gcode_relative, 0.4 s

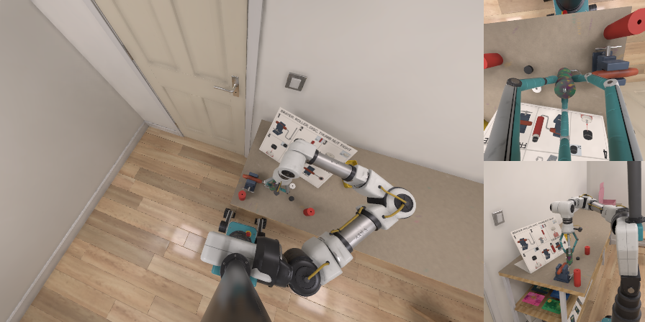R 378 -108 120, -1 0 -100, 65 76 0, 32, tips 0 -22 198, 20 12 198, -19 12 198. Base. Camera 150 7 943, 35 10 -93, 26 -97 -1

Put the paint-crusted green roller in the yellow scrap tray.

G91 G1 X0.5 Y0.3 Z86.8 A-0.1 B-0.2 C-14.3 S33.4
M100 (middle) -0.3 -0.9 -0.6
